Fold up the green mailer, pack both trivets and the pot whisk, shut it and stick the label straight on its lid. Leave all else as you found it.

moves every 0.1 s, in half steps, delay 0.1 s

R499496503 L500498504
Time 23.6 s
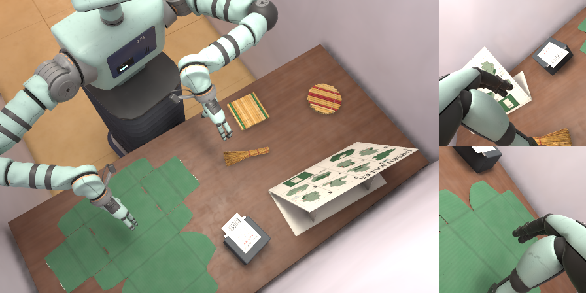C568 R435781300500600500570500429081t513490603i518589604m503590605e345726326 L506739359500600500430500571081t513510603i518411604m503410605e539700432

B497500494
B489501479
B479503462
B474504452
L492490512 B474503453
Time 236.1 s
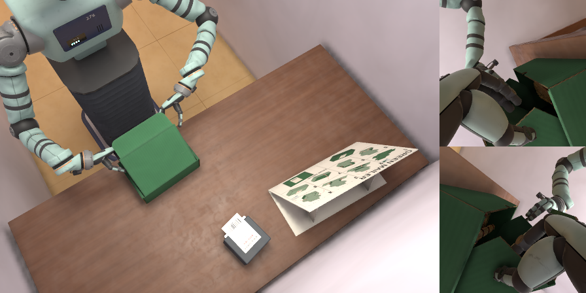C568 R431786343581544461543500590000t512521604i517533602m504532601e334791379 L468785384516545412598501518037t513489605i518439605m503439605e497772496

L530458533514444537500t500508500e479520534
Ri496480485 L534446521517436545500t500501500e471536507
L533438509516430547500t500497500
L529432493517428549500t500496499
L524428480517428549500
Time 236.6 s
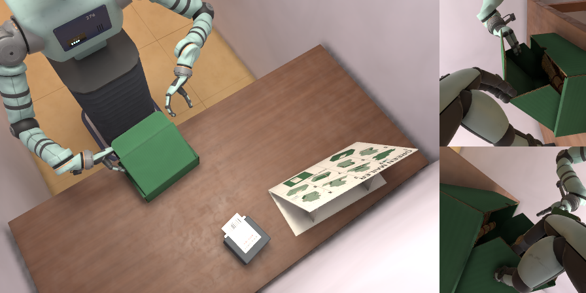C568 R431786343581544461543500590000t512521604i517533602m504532601e334791379 L477774393537565434571526565063t513500605i518425605m503424605e492778501

L522426474519428549500t500499500
Rt507525491i496479484 L517430472518430547500e510466370
L508438471517434545500e502458373
L492448467515440539500
L465460453512450532500
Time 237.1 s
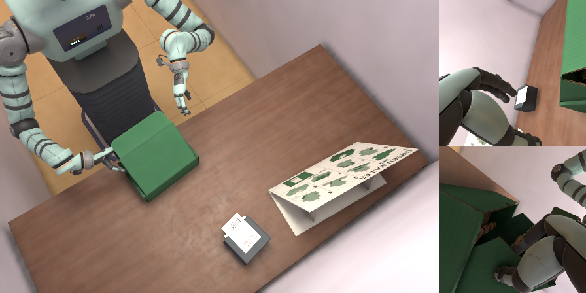C568 R431786343581544461543500590000t513521604i517533602m504532601e334791379 L483757387532590472501530596061t513497605i518425605m503424605e493773471

L440472444511460528500
L423484440509464524500
L418490437509466522500e464444411
L418490437507468523500e483416427
L426492447506470521500e490408442
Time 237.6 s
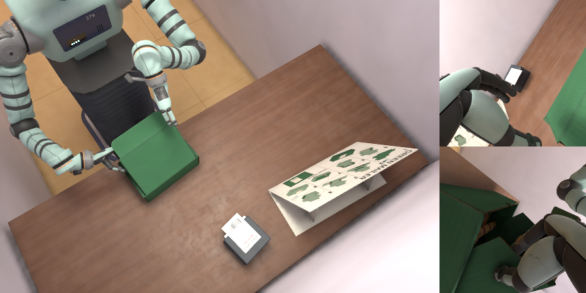C568 R431786343581543461543500590000t513521604i517533602m504532601e334791379 L467751372514599492457514589061t513497605i518425605m503424605e485758442

Rt507524492i496478483 L444494461505476518500e491424459
L465496477502484512500e493452475
L486496492e496480491
L498496501
hold
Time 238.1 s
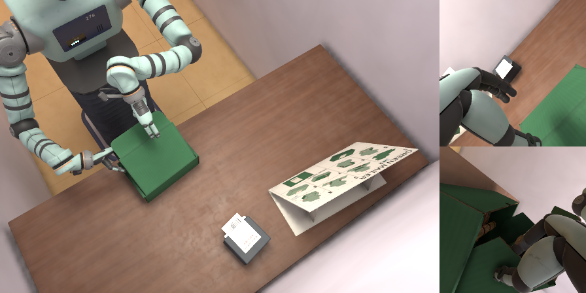C568 R431786343581543462543500590000t513521604i517533602m504532601e334791379 L453750362503600498440503580061t513497605i518425605m503424605e483741431

hold
hold
hold
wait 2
L498526505510496509500e508494503
L497556508522492517500e508498505
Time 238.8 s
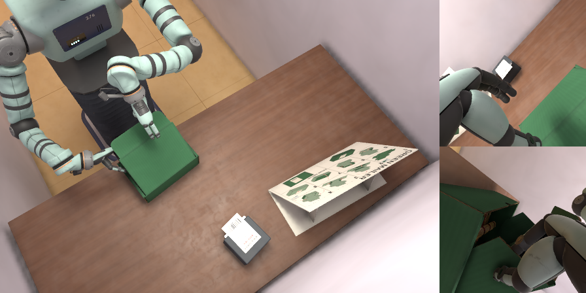C568 R431786343581543462543500590000t513521604i517533602m504532601e334791379 L453751362501600498440502580061t513497605i518425605m503424605e483741432

L497568510526492522500
L497568508525492520500
L498558505516496513500
Rt506519496i497483488m500497499 L500542504
Rt502506499i499494497m500499500 L500522504
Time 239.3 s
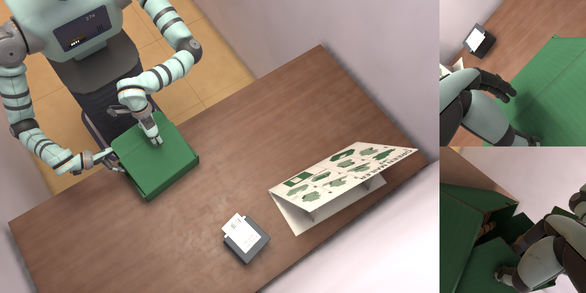C568 R431786343581543462543500590000t513521604i517533602m504532601e334791379 L452769364485597518437477574061t513497605i518425605m503424605e483745433

Rt500499500i500501500m500501500
L501498502
Rt500499499i500501500m500503499
Rt501499499i500502501m500503500
Rt501497499i501509501m500509501
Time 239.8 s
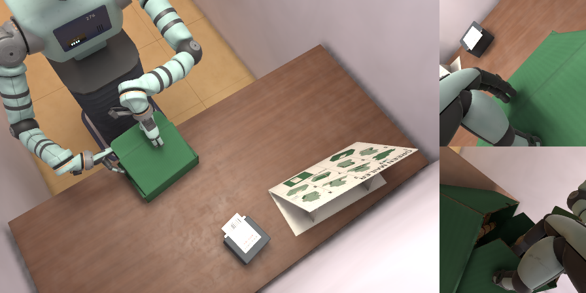C568 R431787343581544462542500591004t512517604i517534602m504534601e334791379 L452771364485597517437477574061t513497605i518425605m503424605e483747433

Rt501496501i501522502m500513502
Rt500498501i500518502m500516503
Rt500501501i500513502m500513503
R497496503t500504501m499508502
R479494512t500505500m499504501
